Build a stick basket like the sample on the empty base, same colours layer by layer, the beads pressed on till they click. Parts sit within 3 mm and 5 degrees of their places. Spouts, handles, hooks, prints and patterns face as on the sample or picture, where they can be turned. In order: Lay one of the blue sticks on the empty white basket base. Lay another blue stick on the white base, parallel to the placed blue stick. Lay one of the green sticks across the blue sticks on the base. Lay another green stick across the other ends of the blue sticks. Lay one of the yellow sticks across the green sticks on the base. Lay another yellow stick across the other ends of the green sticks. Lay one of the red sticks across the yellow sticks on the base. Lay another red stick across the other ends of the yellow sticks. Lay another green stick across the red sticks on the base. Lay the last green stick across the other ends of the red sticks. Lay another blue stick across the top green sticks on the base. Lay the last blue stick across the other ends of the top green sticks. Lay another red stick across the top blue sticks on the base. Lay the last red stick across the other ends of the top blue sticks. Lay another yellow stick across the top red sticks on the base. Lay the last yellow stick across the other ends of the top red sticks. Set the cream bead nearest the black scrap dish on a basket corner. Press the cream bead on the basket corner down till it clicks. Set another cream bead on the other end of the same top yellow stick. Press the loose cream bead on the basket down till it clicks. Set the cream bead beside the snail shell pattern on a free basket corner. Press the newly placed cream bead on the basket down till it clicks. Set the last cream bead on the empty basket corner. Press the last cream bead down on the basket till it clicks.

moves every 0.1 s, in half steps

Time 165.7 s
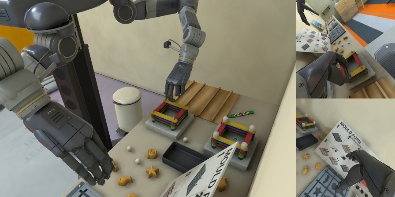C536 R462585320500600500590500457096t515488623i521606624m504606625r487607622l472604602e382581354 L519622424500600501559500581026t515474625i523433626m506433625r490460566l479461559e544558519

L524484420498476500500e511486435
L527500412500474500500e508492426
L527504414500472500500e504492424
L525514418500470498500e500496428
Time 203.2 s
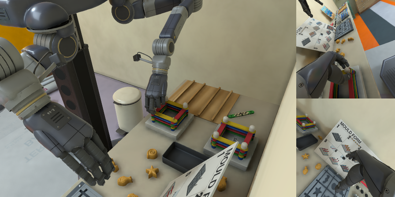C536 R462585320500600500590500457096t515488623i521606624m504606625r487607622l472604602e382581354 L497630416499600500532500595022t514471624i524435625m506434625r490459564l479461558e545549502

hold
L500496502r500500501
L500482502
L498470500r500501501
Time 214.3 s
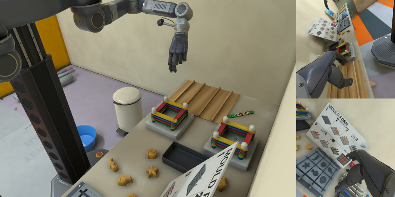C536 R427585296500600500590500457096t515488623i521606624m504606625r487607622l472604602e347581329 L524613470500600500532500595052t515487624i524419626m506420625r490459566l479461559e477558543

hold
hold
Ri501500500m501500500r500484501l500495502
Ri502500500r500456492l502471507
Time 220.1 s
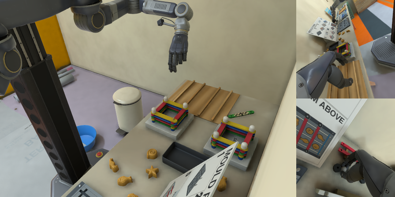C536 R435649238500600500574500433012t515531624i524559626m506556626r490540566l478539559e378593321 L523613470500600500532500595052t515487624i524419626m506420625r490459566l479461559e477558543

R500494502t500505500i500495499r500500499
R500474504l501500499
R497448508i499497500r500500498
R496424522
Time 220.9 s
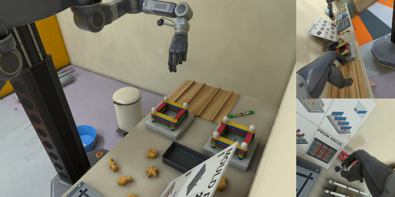C536 R435625253500600499574499433011t515532625i524558626m506558625r490540564l479539558e365591324 L523613470500600500532500595052t515487624i524419626m506420625r490459566l479461559e477558543

R521462596e470514520
R532480599e484520519
R540490601e495522516
R542496602e501520512
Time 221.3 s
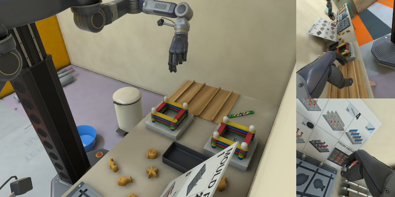C536 R442621272500600499574500433011t515532625i524558626m506558625r490540564l479539558e360595329 L523613470500600500532500595052t515487624i524419626m506420625r490459566l479461559e477558543

R542496600e507518509
R542496600e513518507
R542496600e520516502
R542496598e524514498
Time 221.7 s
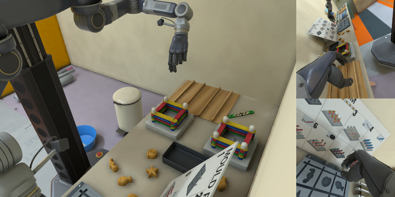C536 R453620296500600499574500433011t515533625i524558626m506558625r490540564l479539558e362599330 L523613470500600500532500595052t515487624i524419626m506420625r490459566l479461559e477558543

R542496600e533512495
R542496600e539508491
R542496598e547506488
R542496598e557504486
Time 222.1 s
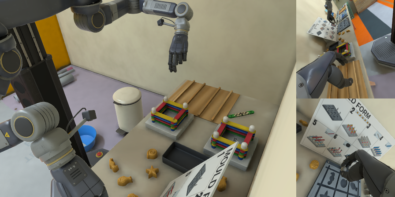C536 R463619318500600500574500433011t515533625i524558626m506558625r490540564l479539558e371601329 L524613470500600500532500595052t515487624i524419626m506420625r490459566l479461559e477558543

R542496598e567504487
R546498598e579502488
R551498594e589498491
R553498592e597494496
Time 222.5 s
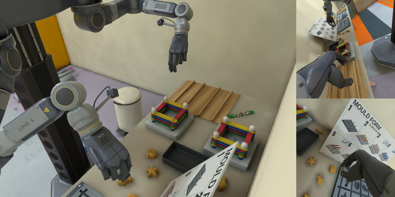C536 R473619336500600500574500433011t515533625i524558626m506558625r490540564l479539558e388601326 L524613470500600500532500595052t515487624i524419626m506420625r490459566l479461559e477558543

R555498591e602494504
R557498591e605492512
R557498591e605490522
R555500591e600488532
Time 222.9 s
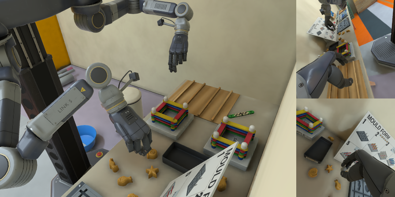C536 R488619359500600500574500433011t515533625i524558626m506558625r490540564l479539558e411599328 L524613470500600500532500595052t515487624i524419626m506420625r490459566l479461559e477558543

R555498591500498498500e597486540
R557498591e593486547
R557500591e588484555
R555500591e581480561
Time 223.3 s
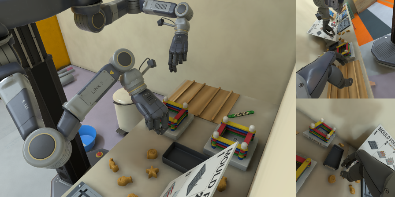C536 R501619378500600500574500433011t515533625i524558626m506558625r490540564l479539558e432596338 L524613470500600500532500595052t515487624i524419626m506420625r490459566l479461559e477558543

R555498591e575480566
R555500589e569478572
R552504584e557480571
R537512563e538488555
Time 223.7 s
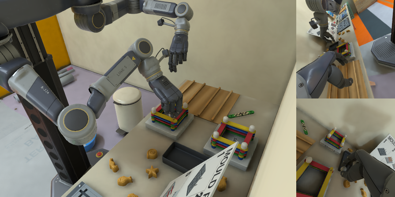C536 R514620397500600499574500433011t515533625i524558626m506558625r490540564l479539558e448591353 L524613470500600500532500595052t515487624i524419626m506420625r490459566l479461559e477558543

R523518538
R509514517
hold
R496500498
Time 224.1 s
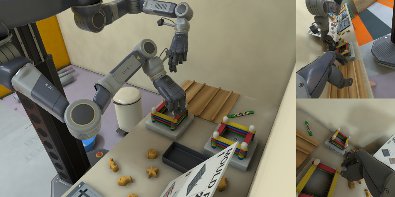C536 R516622401500600500574500433011t515533625i524558626m506558625r490540564l479539558e450591358 L524613470500600500532500595052t515487624i524419626m506420625r490459566l479461559e477558543

hold
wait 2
R498498498
R498498496
hold
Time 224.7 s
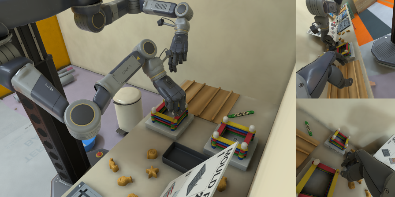C536 R516622401500600500574500433011t515533625i524558626m506558625r490540564l479539558e450591358 L524613470500600500532500595052t515487624i524419626m506420625r490459566l479461559e477558543

hold
hold
R496508504
R493518508
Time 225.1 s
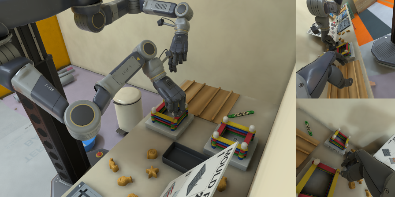C536 R516624401500600500574500433011t515533625i524558626m506558625r490540564l479539558e450592358 L524613470500600500532500595052t515487624i524419626m506420625r490459566l479461559e477558543

R493520509
R493518508
R496514504
R498508498
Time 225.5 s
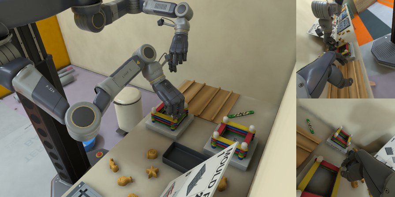C536 R515627402500600500574500433011t515533625i524558626m506558625r490540564l479539558e449594359 L524613470500600500532500595052t515487624i524419626m506420625r490459566l479461559e477558543

R498506496
R496508498
R496510498
R498510498
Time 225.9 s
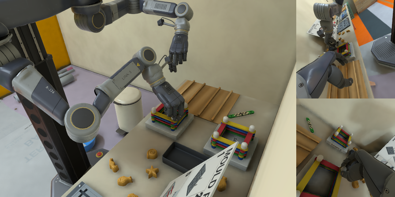C536 R515629402500600500574500433011t515533625i524558626m506558625r490540564l479539558e448595359 L524613470500600500532500595052t515487624i524419626m506420625r490459566l479461559e477558543

R498506500
hold
hold
Rt501503499i500497499
Rt500501500i500499500
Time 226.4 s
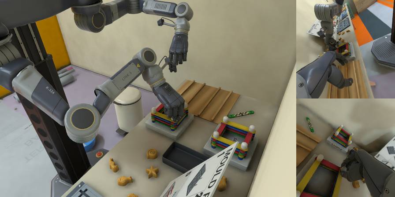C536 R515630402500600500574500433011t515533625i524558626m506558625r490540564l479539558e448595359 L524613470500600500532500595052t515487624i524419626m506420625r490459566l479461559e477558543

Rt500499500i500501500m500501500
Rt500498500i499503500m500503500
Rt500497500i500504500m500504500
Rt500495500i500505500m500505500
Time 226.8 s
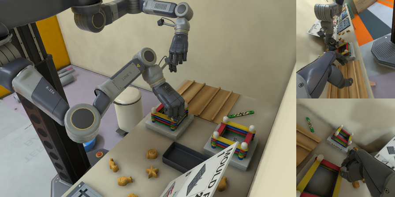C536 R515630402500600500574500433016t515530625i524561626m506561625r490540564l479539558e448595359 L524613470500600500532500595052t515487624i524419626m506420625r490459566l479461559e477558543

Ri500507499m500506500r500500501
Rl500500501
Ri500503499r500500501
Rt501500499r500500501
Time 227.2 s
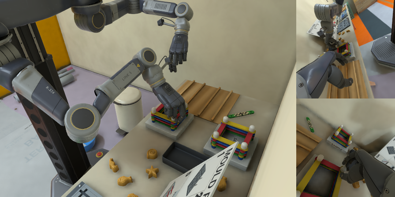C536 R515630402500600500574500433026t514526625i524567625m506566625r490540565l479539559e448595359 L524613470500600500532500595052t515487624i524419626m506420625r490459566l479461559e477558543

R498496498i500499500
R498484498
R498470498
R505468492
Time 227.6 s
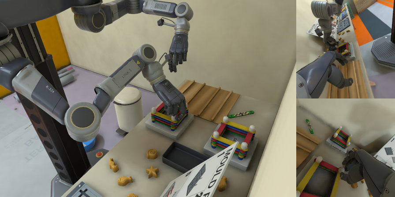C536 R516626402500600500574500433025t515527624i524566625m506567625r490540566l479539559e449594359 L524613470500600500532500595052t515487624i524419626m506420625r490459566l479461559e477558543

R513474485e510478495
R515492483
R513510485
R507516491
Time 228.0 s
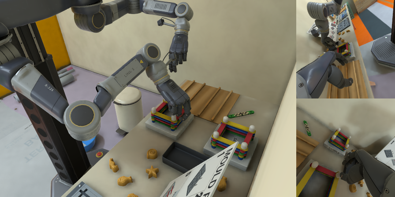C536 R519625399500600500574500433025t515527624i524566625m506567625r490540566l479539559e450592358 L524613470500600500532500595052t515487624i524419626m506420625r490459566l479461559e477558543

R500514494
R496516496t500501500
R494522496
R494528496
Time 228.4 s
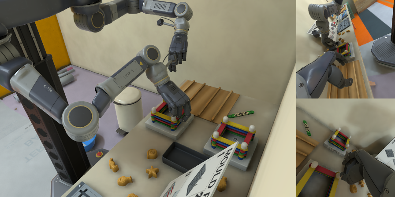C536 R519626398501600500575500433025t515527624i524566625m506567625r490540566l479539559e449592357 L523613470500600500532500595052t515487624i524419626m506420625r490459566l479461559e477558543

R496530496t500501501
hold
Rt500501501
R496532496
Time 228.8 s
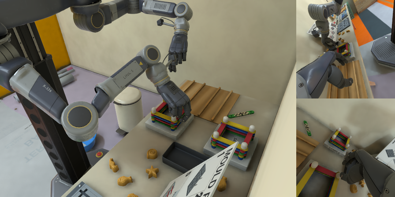C536 R519626398501600501575500433025t515527624i524566625m506567625r490540566l479539559e449593357 L523613470500600500532500595052t515487624i524419626m506420625r490459566l479461559e478558543

Rt500501501
R494528496
R496510498
R496494502
R485494513
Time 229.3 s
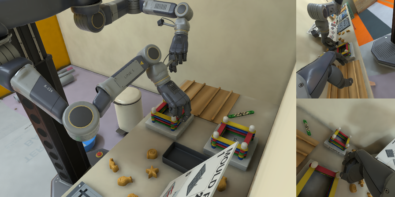C536 R519626398499600501574501433024t515527625i524566625m506567625r490540566l479539559e449592358 L524613470500600500532500595052t515487624i524419626m506420625r490459566l479461559e477558543

R470500526498500498500
R472518520e496508504
R487530507
R496524498t500499499
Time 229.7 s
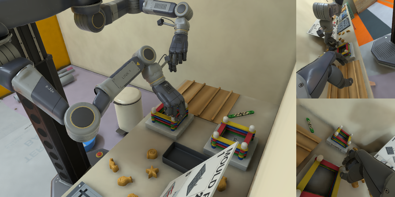C536 R515629402500600500574500433024t515528625i524566625m506567625r490540566l479539559e448594359 L523613470500600500532500595052t515487624i524419626m506420625r490459566l479461559e477558543

hold
hold
R498498500
Rt500504500i500496500m500496500
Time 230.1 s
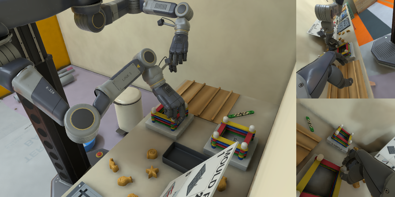C536 R515631402500600500574500433025t515527624i524566625m506567625r490540566l479539559e448595359 L524613470500600500532500595052t515487624i524419626m506420625r490459566l479461559e477558543

Ri500495500m500495500
Ri500495500
Rt500504500i500494500m500495500
Ri500495500m500495500
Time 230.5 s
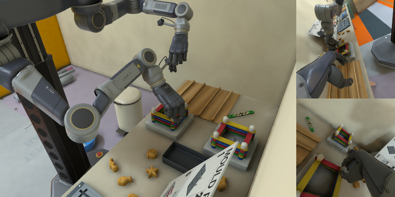C536 R515630402500600500574500433015t515531624i524560626m506561625r490540566l479539559e448595359 L524613470500600500532500595052t515487624i524419626m506420625r490459566l479461559e477558543

Rt500503500i500494500m500495500
Rt500499500i499498500m501500500
Rt500501499i499499499m500500499r500500499
Rl500500499
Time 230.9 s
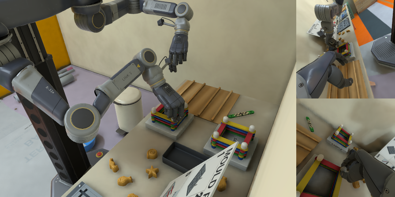C536 R515630402500600500574500433013t515531624i524558626m507559625r490540566l479539559e448595359 L524613470500600500532500595052t515487624i524419626m506420625r490459566l479461559e477558543

R496496500t500502500
R496494500t500501500r500500499
R498490500
R498490500m500499500
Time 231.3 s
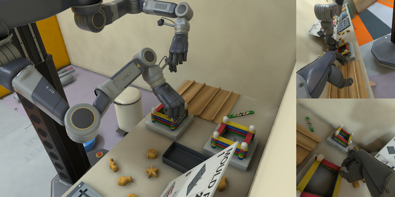C536 R515630402500600500574500433013t515532624i524559626m506560625r490540565l478539558e448595359 L524613470500600500532500595052t515487624i524419626m506420625r490459566l479461559e477558543

hold
R496496500
hold
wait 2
Rt500496500i500503500m500504500
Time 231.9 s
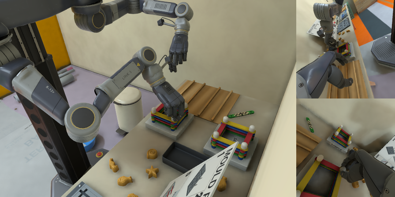C536 R515629402500600500574500433013t515532624i524559626m506560626r490540565l478539558e448594359 L524613470500600500532500595052t515487624i524419626m506420625r490459566l479461559e477558543

Rt500488500i501512500m500514500r500500501l501500501
Rt500483500i500519500m500518500
Rt500485500i500517500m500516500r500500501
hold
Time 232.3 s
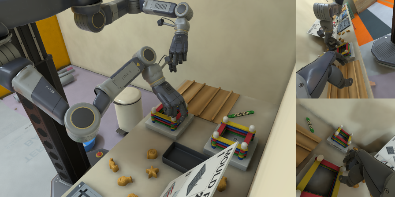C536 R515629402500600500574500433048t515515624i524578626m506579626r490540566l479539559e448594359 L524613470500600500532500595052t515487624i524419626m506420625r490459566l479461559e477558543

hold
Rt500499500
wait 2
R498496500
R498480500
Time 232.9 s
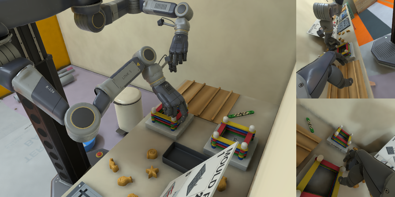C536 R515628402500600500574500433052t515513624i524580626m506581626r490540566l479539559e448594359 L524613470500600500532500595052t515487624i524419626m506420625r490459566l479461559e477558543

R496460498
R486440495
R473428490e509472487
R455430482e502476476
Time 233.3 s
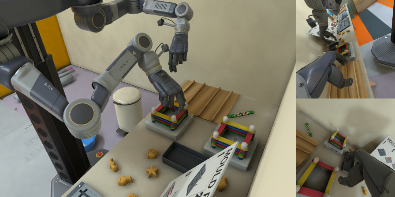C536 R513617401500600500574500433052t515513624i524580626m506581626r490540566l479539559e450590357 L524613470500600500532500595052t515487624i524419626m506420625r490459566l479461559e477558543

R446440478e496486476
R453456480e496486478
R467472487e502466474
R481486492e504470480
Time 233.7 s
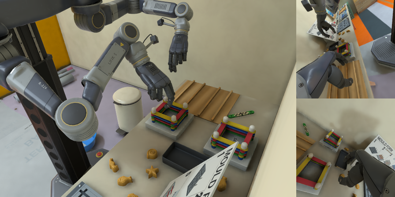C536 R503607397501600500574499433052t515513624i524580626m506581626r490540566l479539559e450585351 L524613470500600500532500595052t515487624i524419626m506420625r490459566l479461559e477558543

hold
hold
R498498500
hold
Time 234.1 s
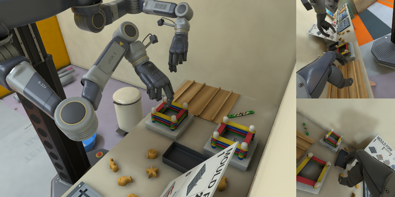C536 R502607397500600500574500433052t515513624i524580626m506581626r490540566l479539559e450584350 L524613470500600500532500595052t515487624i524419626m506420625r490459566l479461559e477558543

hold
hold
hold
hold
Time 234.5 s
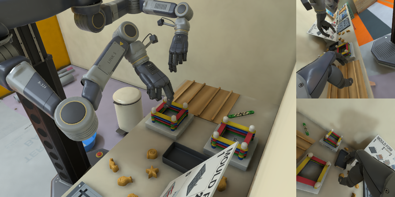C536 R502606397500600500574500433052t515513624i524580626m506581626r490540566l479539559e450584350 L524613470500600500532500595052t515487624i524419626m506420625r490459566l479461559e477558543

hold
hold
hold
hold
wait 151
done
